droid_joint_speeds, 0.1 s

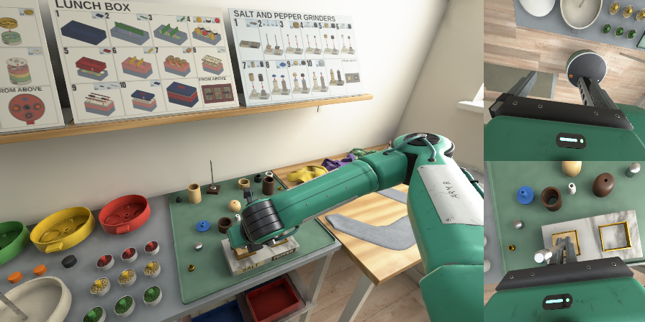R joints 99 49 -112 134 -127 75 94, 501 -183 72, 50 0 -87, 0 -100 0, 6. L joints 138 80 -97 128 123 -116 55, 335 383 335, 0 0 -100, 0 -100 0, 110. Torso joints 602. Base. Head -22 30. Camera 137 -32 568, 80 -32 -50, -37 -93 0

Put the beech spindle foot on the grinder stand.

[-0.01, -0.02, -0.01, 0.02, -0.05, 0.03, 0.04, 0.67, 0.00, 0.00, 0.00, 0.00, 0.00, 0.00, 0.00, 0.00, 0.000, 0.000, 0.000, 0.00, 0.00, 0.00]
